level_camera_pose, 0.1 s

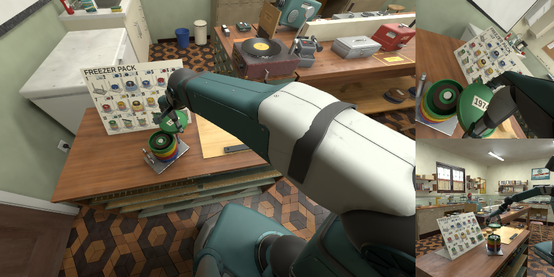R -134 413 363, 0 100 1, -62 -1 79, 96, tips 15 -15 122, 22 104 125, 4 103 126. Base. Head 30 56. Camera 1421, 0 83 56, 100 0 0
R467603341500600501438499579096t500500500i500500500m500500500 B500500500 E500500

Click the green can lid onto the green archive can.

R457603333500600500432500573089t500517504i500490502m499494500
